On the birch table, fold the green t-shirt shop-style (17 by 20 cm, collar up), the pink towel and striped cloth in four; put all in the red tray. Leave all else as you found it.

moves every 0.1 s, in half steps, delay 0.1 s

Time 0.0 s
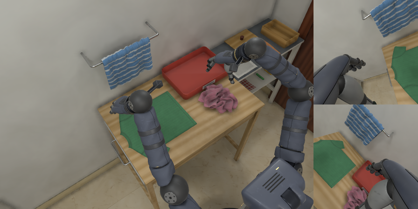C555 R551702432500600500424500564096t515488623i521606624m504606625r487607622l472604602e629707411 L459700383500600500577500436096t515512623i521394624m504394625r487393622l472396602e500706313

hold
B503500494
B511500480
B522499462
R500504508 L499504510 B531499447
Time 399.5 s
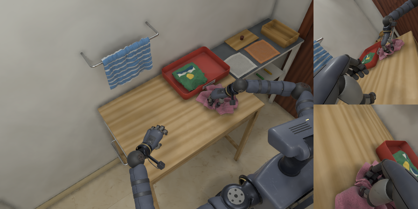C555 R561810468500600500405500530007t517541621i521563625m504563625r488561622l472561610e664769457 L486768392522588541459547422044t515483624i521424625m504424626r487423622l472421609e483755281

Ri498476491r501496499l500498500
Rt504532482
Rt504532481m501488495r500497500l500498500
Rt504533481i497476490r500496500
Rt503534480m501487495l500498500
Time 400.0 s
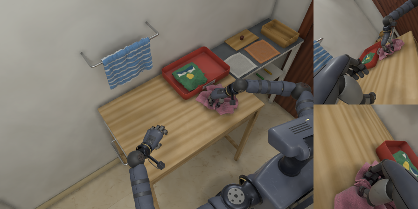C555 R561810468500600500405500530006t515541621i516563625m504562625r487559622l472559610e664769457 L486768392522588541459547422044t515483624i521424625m504424626r487423622l472421609e483755281

Ri500475489
Ri505475490
hold
R500496500500500500500
R499484498500498500500
R497472495501496502500
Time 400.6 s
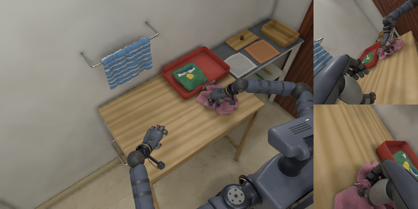C555 R561809468500600500405500530006t514541622i516563625m503562625r487558623l472558610e664768457 L486768392522588541459547422044t515483624i521424625m504424626r487423622l472421609e483755281

R495464495501496502500
R495458495501496502500
R494454492499494502500e497476503
R492452492499494504500r500498499
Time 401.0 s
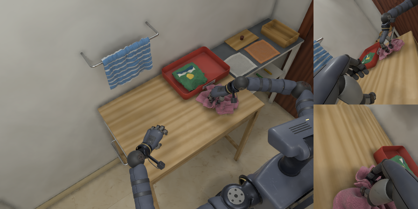C555 R560801467498600501404498527006t515541622i516563625m503562625r488557622l472558610e664765458 L486768392522588541459547422044t515483624i521424625m504424626r487423622l472421609e483755281

R490446491501494504500
R488440489501492504500
R485436486501490504500
R482432483502490507500
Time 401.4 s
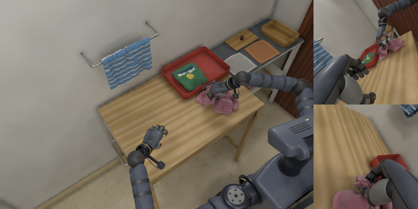C555 R558789465495600501402495521006t515542622i516563625m503562625r487557622l472558610e661760458 L486768392522588541459547422044t515483624i521424625m504424626r487423622l472421609e483755281

R480428482502490509500
R478426482500488508500
R476426479500488508500e477468502 Le499500502
R471426478501488511500
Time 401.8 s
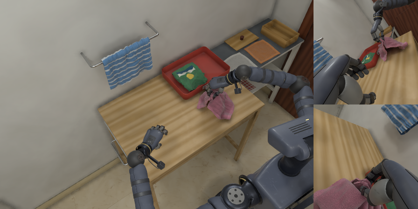C555 R552772461488599501401488512006t516542621i516563625m503562625r487557622l472558610e657755459 L486768392522588541459547422044t515483624i521424625m504424626r487423622l472421609e483755281

R467426477501488511500
R462430478501490513500i504473489
R460432479501490513500
R458436479501490513500l500499500
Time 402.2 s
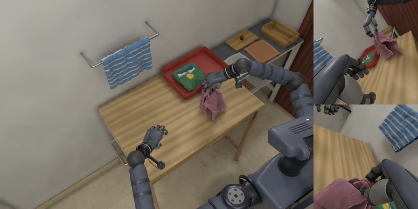C555 R545759457481598501402481505005t518543621i518564626m504562625r487556622l472558610e649750459 L486768392522588541459547422044t515483624i521424625m504424626r487423622l472421609e483755281

R458440479499490512500m501487494
R459448481499490512500
R461454484499490512500r500499500
R463460484499492510500e471484492
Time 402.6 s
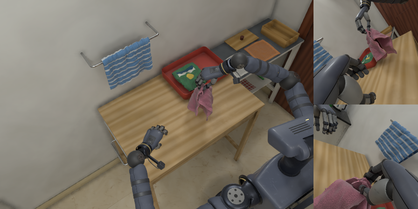C555 R536747452473596499404473497005t519543621i520564626m504562625r487556622l472557610e640746457 L486768392522588541459547422044t515483624i521424625m504424626r487423622l472421609e483755281

R467462485499494510500
R471466486500494508500
R473472487500494508500t502532481
R474476489500496508500
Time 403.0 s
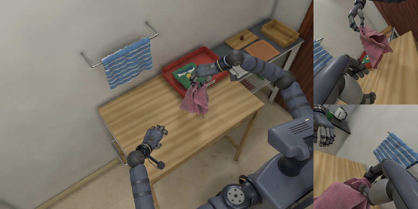C555 R529739449467594497406466493005t520543621i520564626m504562625r487556622l472557610e634743456 L486768392522588541459547422044t515483624i521424625m504424626r487423622l472421609e483755281

R476478490500496508500
R483484493m500486494r500499500
R493492496i499471488
hold
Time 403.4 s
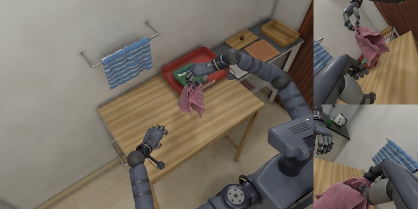C555 R524735447463593496408463490004t520544621i521565626m504562626r487555622l472557610e631742455 L486768392522588541459547422044t515483624i521424625m504424626r487423622l472421609e483755281

Rt501532481
Rl500499500
Rr500499500
hold
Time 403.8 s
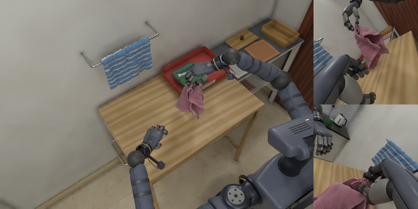C555 R524735448463593496408462491004t521544621i522565627m504561626r487555622l472556610e631742455 L486768392522588541459547422044t515483624i521424625m504424626r487423622l472421609e483755281

hold
hold
hold
hold
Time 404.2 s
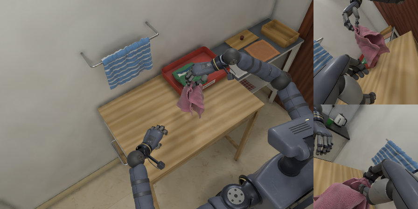C555 R524735448463593496408462491004t521544621i522565627m503561626r487555622l472556610e631742455 L486768392522588541459547422044t515483624i521424625m504424626r487423622l472421609e483755281

hold
Rm501486494
hold
Rt501533480
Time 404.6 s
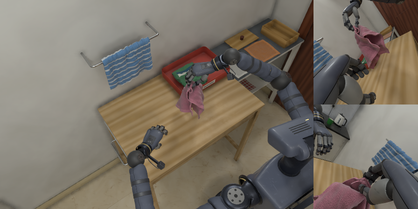C555 R524735448463593496408462491004t521544621i522565627m504561626r487555622l472556610e631742455 L486768392522588541459547422044t515483624i521424625m504424626r487423622l472421609e483755281

Ri498470488
hold
Rr500499499
Rm501486494l500499500
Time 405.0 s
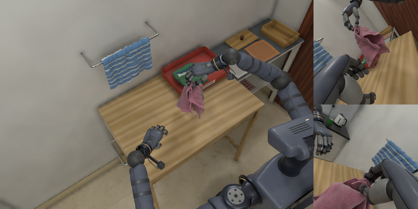C555 R524735448463593496408462490004t519544622i517565627m503560626r487554622l472556610e631742455 L486768392522588541459547422044t515483624i521424625m504424626r487423622l472421609e483755281

Rr500499500
hold
Rt503534479i502469487
hold
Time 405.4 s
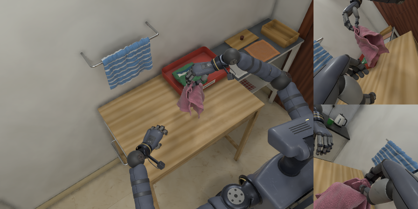C555 R524735448463593496408462490004t519543622i518565627m503560626r487553622l472555610e631742455 L486768392522588541459547422044t515483624i521424625m504424626r487423622l472421609e483755281

hold
Rr500499500
hold
hold
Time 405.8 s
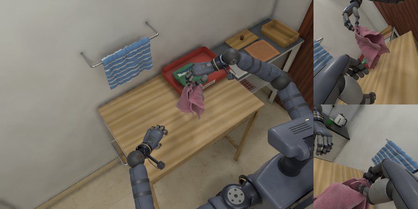C555 R524735448463593496408462491004t521543622i522564627m503560626r487553622l472555610e631742455 L486768392522588541459547422044t515483624i521424625m504424626r487423622l472421609e483755281

hold
hold
hold
hold
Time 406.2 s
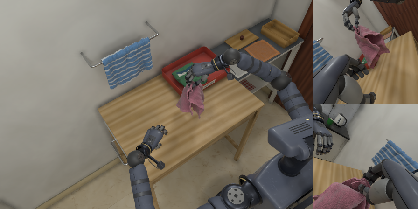C555 R524735448463593496408462491004t521543622i522564627m503560626r487553622l472555610e631742455 L486768392522588541459547422044t515483624i521424625m504424626r487423622l472421609e483755281

hold
hold
hold
hold
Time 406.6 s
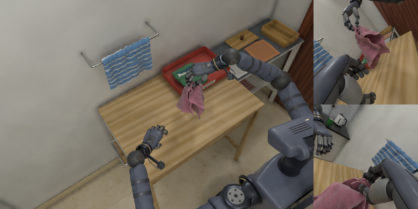C555 R524735448463593496408462491004t521543622i522564627m503560626r487553622l472555610e631742455 L486768392522588541459547422044t515483624i521424625m504424626r487423622l472421609e483755281

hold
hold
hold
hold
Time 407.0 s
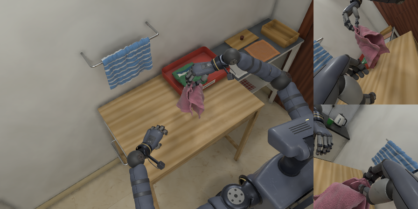C555 R524735448463593496408462491004t521543622i522564627m503560626r487553622l472555610e631742455 L486768392522588541459547422044t515483624i521424625m504424626r487423622l472421609e483755281

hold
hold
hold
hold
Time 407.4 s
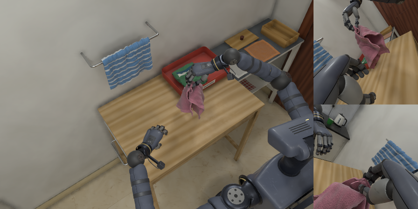C555 R524735448463593496408462491004t521543622i522564627m503560626r487553622l472555610e631742455 L486768392522588541459547422044t515483624i521424625m504424626r487423622l472421609e483755281

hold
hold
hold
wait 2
R500500500500502500500 L501500504499498496500
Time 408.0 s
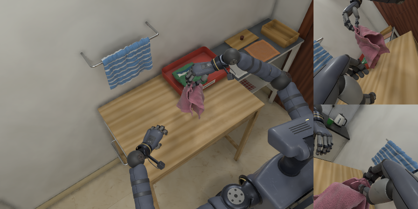C555 R524735448463593496408462491004t521543622i522564627m503560626r487553622l472555610e631742455 L486768392522588541459547422044t515483624i521424625m504424626r487423622l472421609e483755281

R500500500500506500500 L500500506500494492500
R500498500500508500500 L500500508500492492500
R502498501500508500500 L502498509499492489500
R501500502500510500500 L503498511499492489500
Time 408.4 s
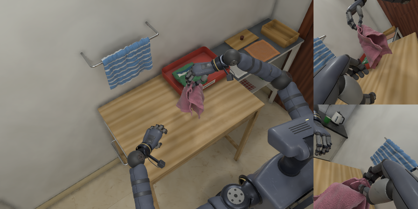C555 R524735448463593498407463495004t521543622i522564627m503560626r487553622l472555610e632741455 L486768393526587542466549420044t515483624i521424625m504424626r487423622l472421609e483756281

R499500502500510500500 L501498513499490487500
R499500502500512500500 L501500513499490487500
R499498502500512500500 L501500513500488485500
R499498502502514501500 L502498515498488485500
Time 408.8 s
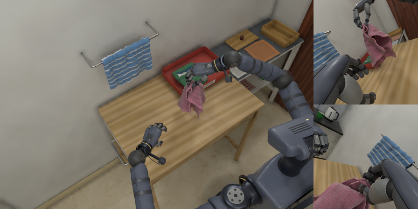C555 R524735448463593501407463503004t520543622i522564627m503560626r487553622l472555610e633740455 L486767396531585543477551417044t515483624i521424625m504424626r487423622l472421609e482756281

R499498502501516502500 L502498515498486483500
R499500502499516502500 L502498517499486481500
R499500504500518500500l500499500e505482497 L501498519499484481500
R499500504501520498500 L501498521499482479500
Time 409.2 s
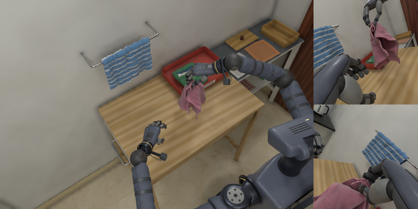C555 R524735449462592506409462514004t520543622i522564627m503561626r487553622l472555610e634738455 L487767400537581546493551415044t515483624i521424625m504424626r487423622l472421609e482756282

R499500502500520500500 L503498521498482477500
R499500502500522500500 L503498521498482477500
R499498504500522500500 L504498524498480477500
R497498503500522500500 L504498524498480475500
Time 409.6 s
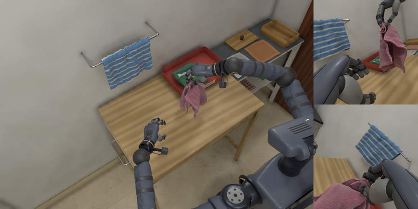C555 R523735450464593511412462528004t519543622i523564627m503561627r487553622l472554610e633734454 L488766405544575550514549414044t515483624i521424625m504424626r487423622l472421609e482756283

R497500503500524500500 L504498524499480473500
R499500504500524500500m502485493 L502498525499478473500
R499500504500524500500 L502498525497478472500
R499500504500524500500t503535479 L504498526497478472500
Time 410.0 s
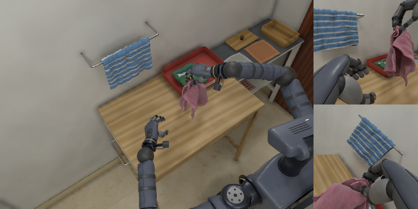C555 R523735451467593518419462545005t518543622i523564627m505561627r487553622l472554610e631732452 L489766411551565557539541418044t515483624i521424625m504424626r487423622l472421609e481757285

R497498503500524500500 L504500524496480474500
R497498503501524498500 L504498524498480475500
R499500504500524500500 L504498524498480475500
R499500504502522501500e487480488 L505498522498480475500
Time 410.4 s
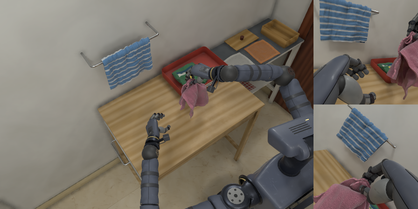C555 R523735452470593523427462557005t518543622i523564627m505562627r487553622l472554610e628728450 L489765416553557562555532423044t515483624i521424625m504424626r487423622l472421609e480757288

R499500504500520500500 L505498522498480475500
R499498504500520500500 L503496519498482477500
R498500501500518500500 L501498519497484479500
R498498501502518501500 L502500517499484481500
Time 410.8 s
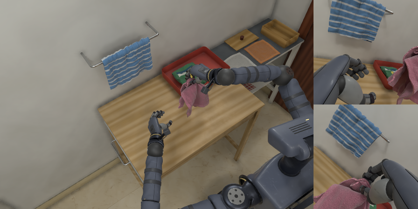C555 R522735453473593527436462567005t517543622i523563627m505562627r487553622l472554610e625725448 L490765421554550568569521431044t515483624i521424625m504424626r487423622l472421609e479756291

R499500502500516500500 L504500516499486481500
R499500502500514500500 L505500514498488483500
R499498504500514500500 L502500515498488485500
R499500504501512498500 L503498513499488487500
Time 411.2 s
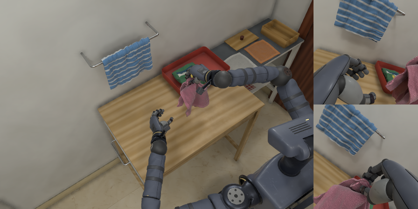C555 R522735454477593530444462574005t516543622i523563627m505563628r487554622l472554610e622724446 L491764424552543573578510438044t515483624i521424625m504424626r487423622l472421609e478757294

R498500501500512500500 L501498511499490487500
R499498502500510500500 L503498511499492487500
R500498500500510500500 L503498511499492489500
R499500502500510500500 L502498509499492489500
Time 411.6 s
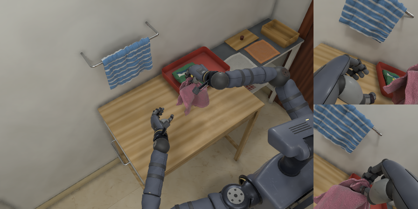C555 R522735454480593531450463578005t516543622i523563627m505563628r487554623l472554610e619723444 L491764427551540576583502444044t515483624i521424625m504424626r487423622l472421609e477758297

R499500502500508500500 L502500507500492492500
hold
Rm499482491 L501500502501498498500
hold
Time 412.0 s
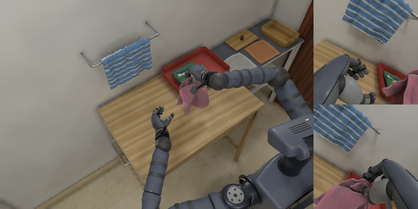C555 R522735455480593532452463579005t515543622i523563627m505563628r487554623l472554610e618722443 L491764428550538578584500446044t515483624i521424625m504424626r487423622l472421609e477758298

Rr501498499
Rt506536478
hold
L501500498
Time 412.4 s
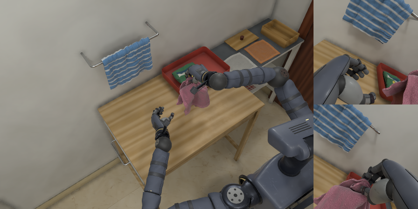C555 R522735455480593532452463579005t515543622i523563627m502562627r488554622l472554610e618722443 L491764428550538578584500446044t515483624i521424625m504424626r487423622l472421609e477758298

hold
L502500499
hold
hold
hold
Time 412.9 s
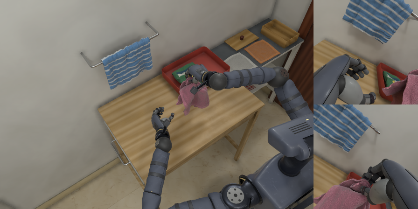C555 R522735455480593532452463579005t515543622i523563627m502562627r488554622l472554610e618722443 L492764427550538578584500446044t515483624i521424625m504424626r487423622l472421609e477758298

hold
hold
hold
hold
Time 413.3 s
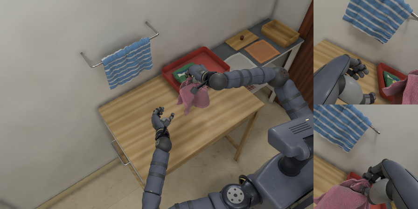C555 R522735455480593532452463579005t515543622i523563627m502562627r488554622l472554610e618722443 L491764427550538578584500446044t515483624i521424625m504424626r487423622l472421609e477758298

hold
hold
L505500505501504498500e497492503
L508500510502508499500t500499500m500501500r500501500l500501500
L512500516505510497500i500501500
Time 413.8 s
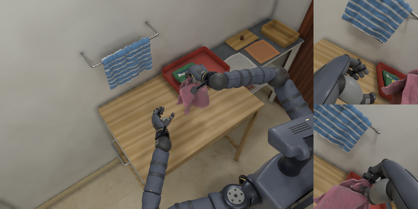C555 R522735455480593532452463579005t515543622i523563627m502562627r488554622l472554610e618722443 L492764428552537577583500444044t515483624i521424625m504424626r487423622l472422609e476757299

L514502518505512497500i501500500r500502500
L519504522505512497500t500494500i500503500m500502500
L522506526505514495500t500498500r500502500l500502500
L525508531505512495500t501492499i500504499m500503499
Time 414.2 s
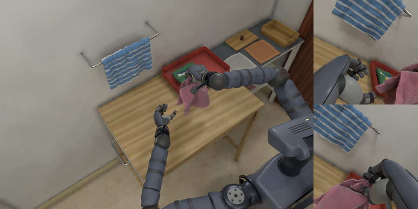C555 R522735455480593532452463579005t515543622i523563627m502562627r488554622l472554610e618722443 L497765433560532573577499436038t515479624i521426625m504426626r487425622l472423609e476758303

L529508532505510497500t500501500i500499500m500501500r500502500
L531508533502506499500t500501500i500500501
L531508533t500502500l501501500
L529510532t500501500i500501500m500501500
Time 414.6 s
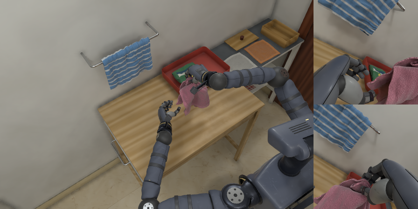C555 R522735455480593532452463579005t515543622i523563627m502562627r488554622l472554610e618722443 L503766440565530570574500432037t515479624i521426626m504427625r487427622l472424609e475760311

L525510529
L523512525
L518510519i500501500
L515508514
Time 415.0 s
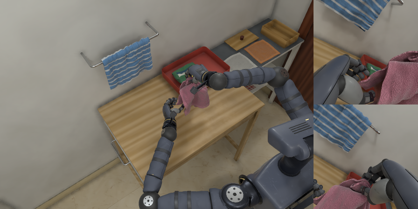C555 R522735455480593532452463579005t515543622i523563627m502562627r488554622l472554610e618722443 L508769445564530570574500433036t515479624i521427625m504427625r487427622l473425609e475764318

L513504512e501502519
L508504508
hold
hold
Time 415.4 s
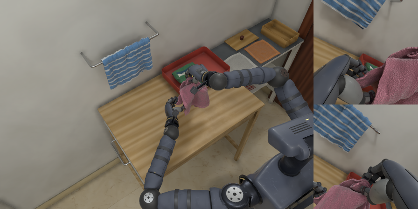C555 R522735455480593532452463579005t515543622i523563627m502562627r488554622l472554610e618722443 L510770447564530571574500433036t515479624i521428625m504427625r487427622l473425609e475765320

Lt500497500i500502500m500503500r500503500l500503500
Lt500492499i500505499m500503499
Lt500498500i500502500m500502500
Lt501492498i500505499m500503499
Lt502483496i500510498m500506499r500503500l500503500
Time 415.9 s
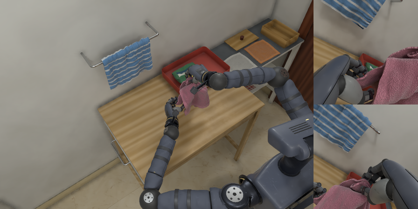C555 R522735455480593532452463579005t515543622i523563627m502562627r488554622l472554610e618722443 L510770447564530570574500433028t515474623i521432625m504431625r487430622l473428609e475765320

Lt500499500i500501500m500501500
Lt501489498i500506499m500504500r500507500l500507500
Lt499509503i500495502m500499501r500501500l500501500
Lt499504502i500500501m500503501r500503500l500502500
